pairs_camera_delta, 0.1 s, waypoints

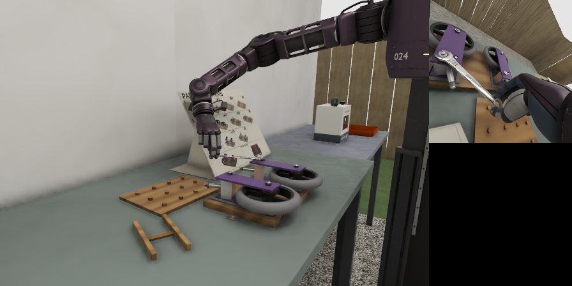R -6 32 856, -1 98 19, 30 19 -94, 13, tips 13 26 104, 20 51 105, 6 51 105, -9 36 47, -18 35 42. Base. Camera 307, 1 -98 -21

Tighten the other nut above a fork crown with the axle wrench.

position x=-2 y=+0 z=-4 rotation rx=-1.1 ry=-0.4 rz=-0.6 grip=-12 thumb thumb_x=+1 thumb_y=+16 thumb_z=-5 index index_x=-1 index_y=-10 index_z=-3 middle middle_x=-1 middle_y=-9 middle_z=-4 ring ring_x=+0 ring_y=+0 ring_z=+0 little little_x=+0 little_y=+0 little_z=+0 | base forward=+0 left=+0 turn_left=+0.0
